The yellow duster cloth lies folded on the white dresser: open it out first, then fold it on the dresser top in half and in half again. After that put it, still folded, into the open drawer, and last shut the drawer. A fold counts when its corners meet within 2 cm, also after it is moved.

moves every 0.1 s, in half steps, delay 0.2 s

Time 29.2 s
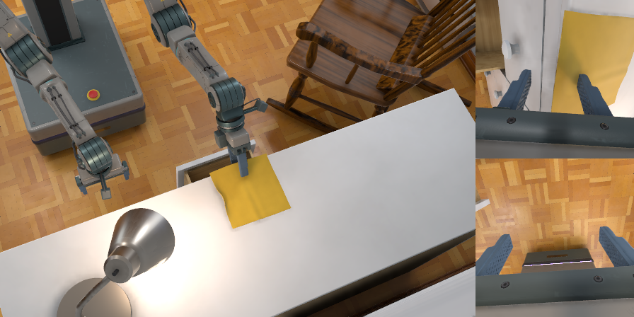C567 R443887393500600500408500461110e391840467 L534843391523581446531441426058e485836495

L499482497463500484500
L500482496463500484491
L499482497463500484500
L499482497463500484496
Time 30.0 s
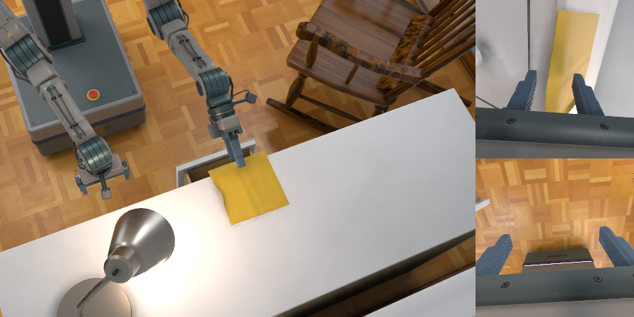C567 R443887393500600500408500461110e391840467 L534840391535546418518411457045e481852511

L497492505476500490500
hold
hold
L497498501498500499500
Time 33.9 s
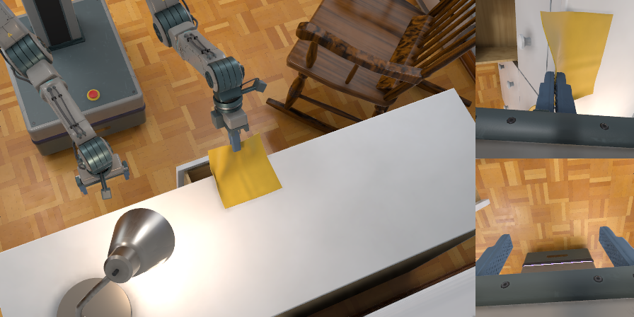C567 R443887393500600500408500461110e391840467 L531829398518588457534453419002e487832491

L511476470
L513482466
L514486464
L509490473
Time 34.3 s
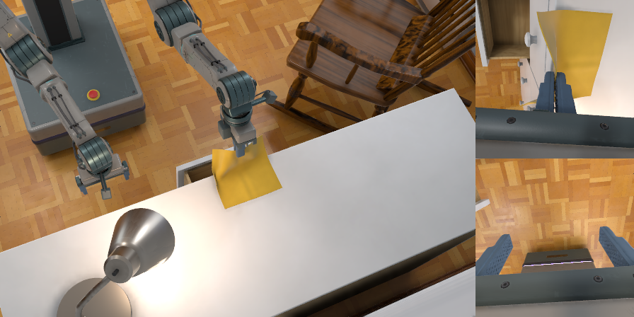C567 R443887393500600500408500461110e391840467 L533825393512595472537469412002e489814481

hold
L499496497
hold
hold
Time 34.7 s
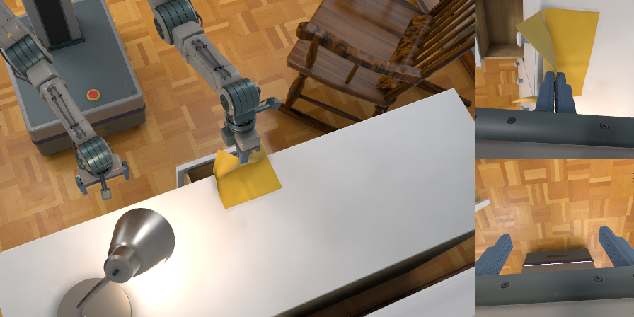C567 R443887393500600500408500461110e391840467 L535824388512595472537470412002e490808478

hold
L505498487498500499500
L511500470
L515504456496500498500
L516512454496500498500
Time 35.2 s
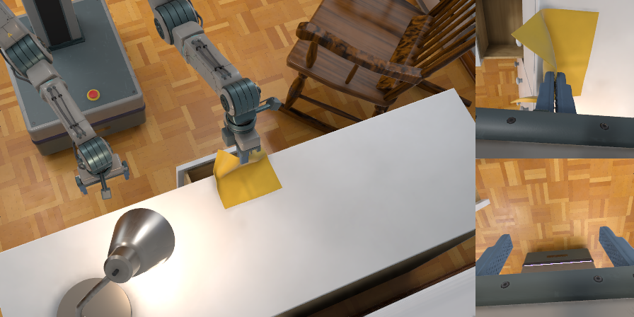C567 R443887393500600500408500461110e391840467 L535824388512595472537469412002e490807478

L515518456495500497500
L515522461
L512526468495500497500
L510528476
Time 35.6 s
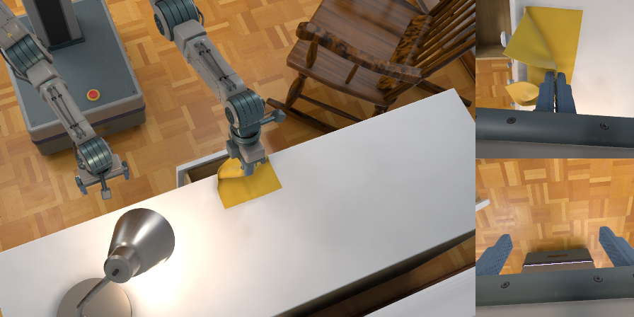C567 R443887393500600500408500461110e391840467 L538826380513595470537467413002e490798474

L506528483496500498500
L504526488
L500524496
L498520499
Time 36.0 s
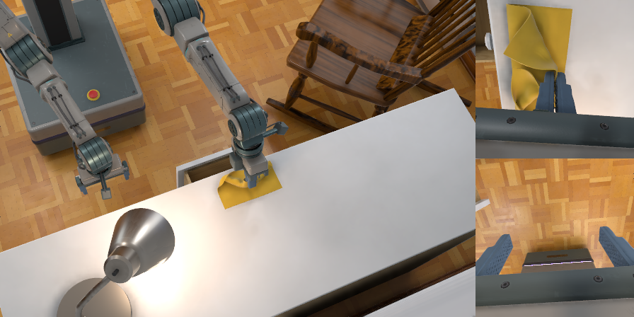C567 R443887393500600500408500461110e391840467 L540832375514594468536465414002e491790473

hold
L496502504
hold
hold
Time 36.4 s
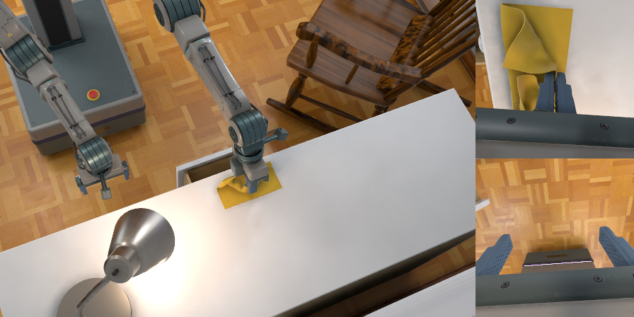C567 R443887393500600500408500461110e391840467 L541836373514593467536464414002e491784472

hold
hold
L495496506500500500522
hold
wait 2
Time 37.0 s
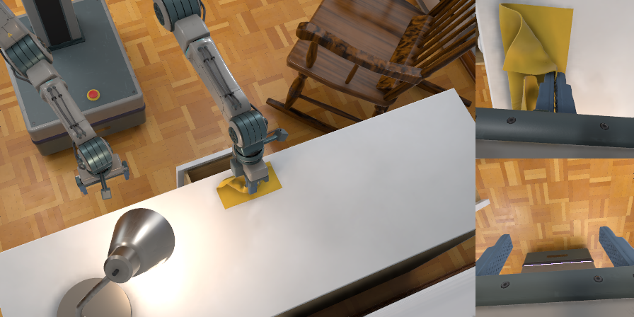C567 R443887393500600500408500461110e391840467 L541836373514594467536465414002e491784472

hold
hold
hold
hold
L496494507498500499506
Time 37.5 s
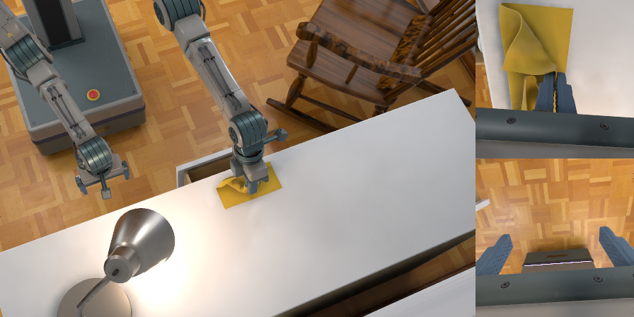C567 R443887393500600500408500461110e391840467 L541836373514594467536465414012e491783472

L497482501496500498500
L500470496493502496540
L499462497495510493540
L495464506496520489540
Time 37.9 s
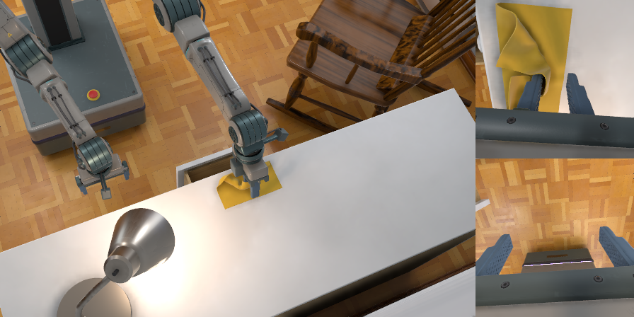C567 R443887393500600500408500461110e391840467 L541836373514593467536464414030e491785472

L491470513500530487530
L489478521505536485500
L488482523507540486500
L487484525508542484500
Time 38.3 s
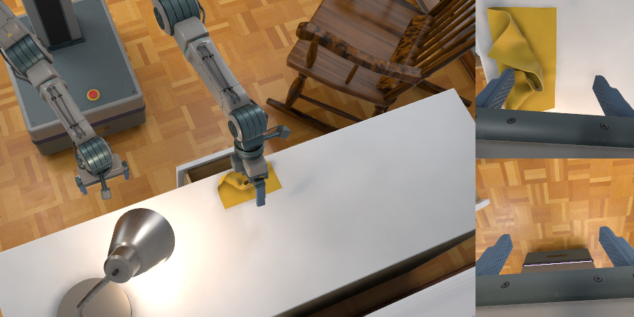C567 R443887393500600500408500461110e391840467 L541830372515592463526460412100e491791473

L486484524508544484500
L486484524508544484500
L487484525508542484500
L487484525508542484500
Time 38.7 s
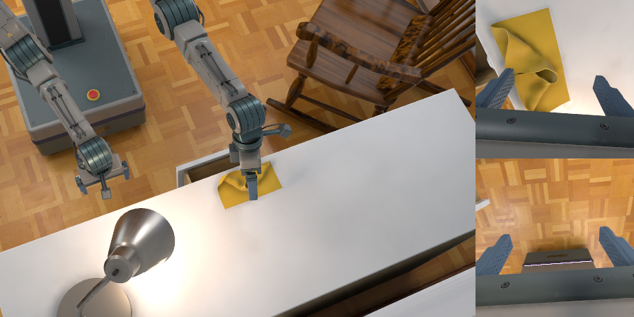C567 R443887393500600500408500461110e391840467 L540828376515592463500463407100e490798475

L488484523508542484500
L488484523508542484500
L488484523508542484500
L487484525508542484500
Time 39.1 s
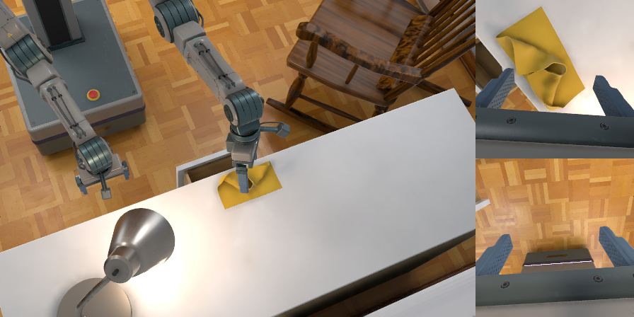C567 R443887393500600500408500461110e391840467 L538825380514592464474468409100e490803476

L488484523508544484500
L487486525510544485500
L488484523510542485500
L488484523508542484500
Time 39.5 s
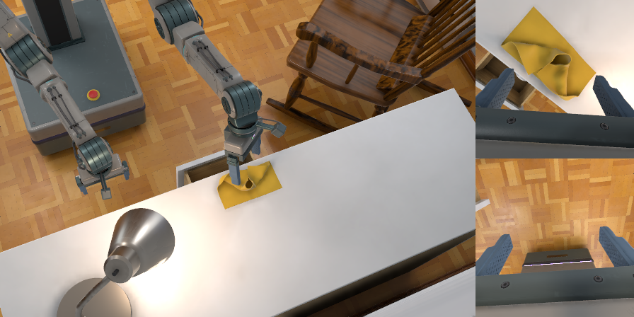C567 R443887393500600500408500461110e391840467 L536823384514592465449476417100e490807478

L488484523508542484500
L488484523508542484500
L488484523508542484500
L488484523507542486500
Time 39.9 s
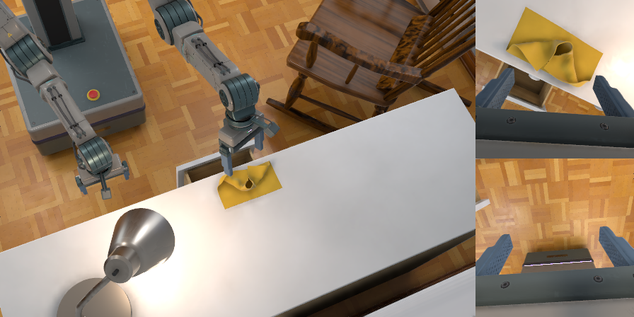C567 R443887393500600500408500461110e391840467 L535821387514593466428486432100e490810479

L488484523507540486500
L489486521507538486500
L492490516
L495494509503514495500
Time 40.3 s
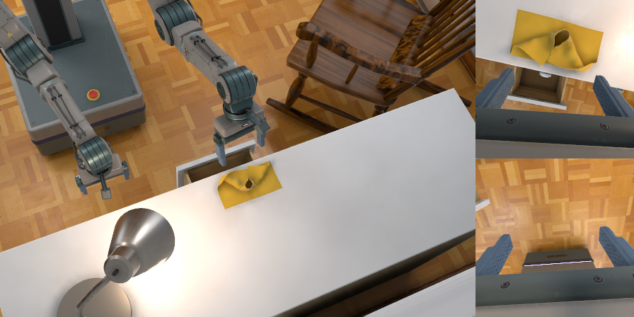C567 R443887393500600500408500461110e391840467 L533819391514593466413495451100e490812480

hold
hold
L497496501
hold
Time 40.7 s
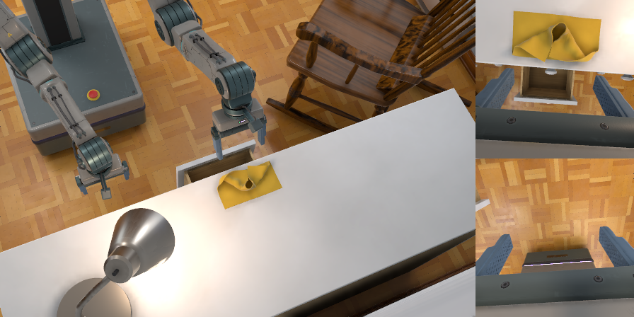C567 R443887393500600500408500461110e391840467 L533818393514593467408500462100e490814481

L499508502507500504474
L500532504519500507500
L502556505529500513500
L504570506533498514500
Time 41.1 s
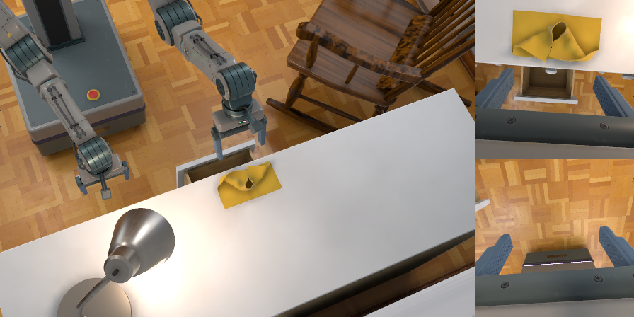C567 R443887393500600500408500461110e391840467 L533819393513594469408500462100e490813480

L504570502528498512500
L504564497
L504548488
L507528481
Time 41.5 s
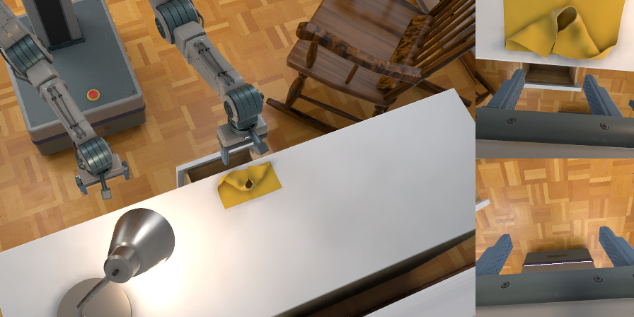C567 R443887393500600500408500461110e391840467 L534831393506599486408500461074e491806478

L509510473500500500504
L512500468
L511498465496500498516
L511496465491500495500
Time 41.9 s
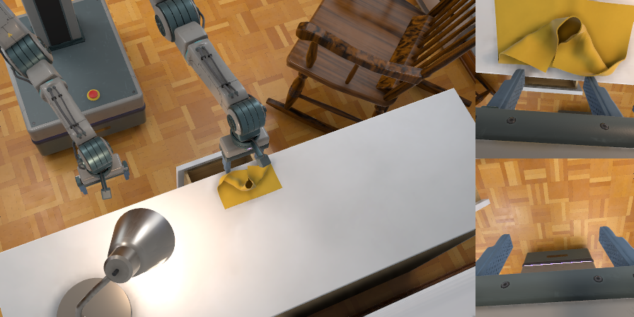C567 R443887393500600500408500461110e391840467 L536837389505599487408500461074e491801476

L512496463486500493530
L512496463482500491500
L510496462479500492506
L508496462478500491500
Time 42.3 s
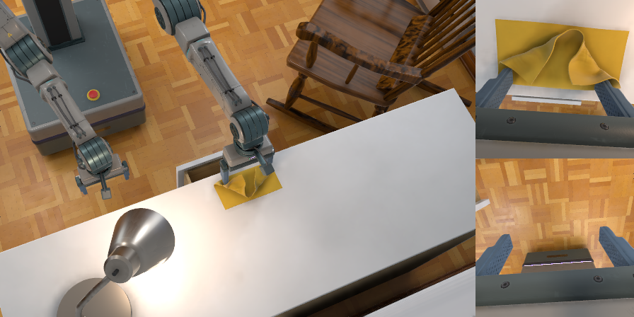C567 R443887393500600500408500461110e391840467 L538837383508598483408500461104e491790473

L508496462478500491500
L509492464477500488500
L510488467479500489500
L508486471480500490500
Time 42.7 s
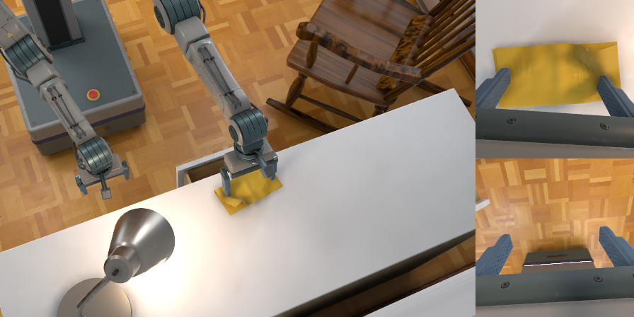C567 R443887393500600500408500461110e391840467 L540837376512595471408500461110e491788472

L507484477483500494500
hold
hold
hold
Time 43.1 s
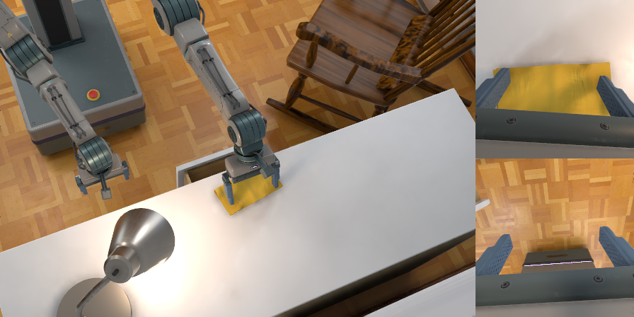C567 R443887393500600500408500461110e391840467 L542835370517590461408500461110e491790472

hold
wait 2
L495476511
L489456521503500499490
L479444541504500500500
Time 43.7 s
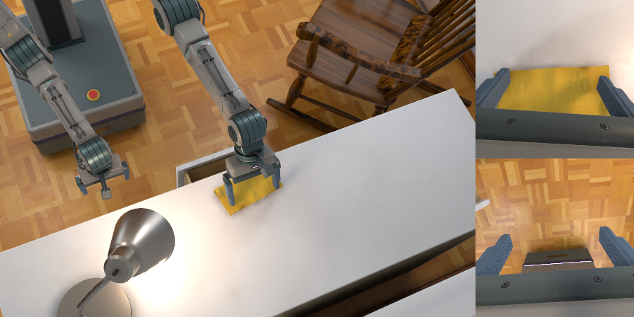C567 R443887393500600500408500461110e391840467 L542835370517590459408500461110e491790473

L470440563506500501500
L463442582509500505500
L458444591511500505500
L462452584509500505500
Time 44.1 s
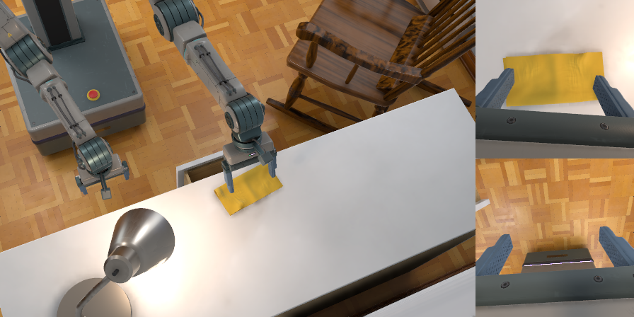C567 R443887393500600500408500461110e391840467 L540826377517591462408501461100e490799475

L467462569509500505500
L478476543
L489488521
hold
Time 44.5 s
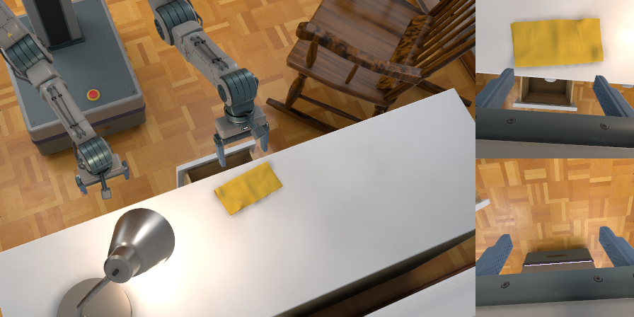C567 R443887393500600500408500461110e391840467 L534819390514593466408500461100e490811479

hold
hold
hold
L504506484496514498460
L511516465492526498460
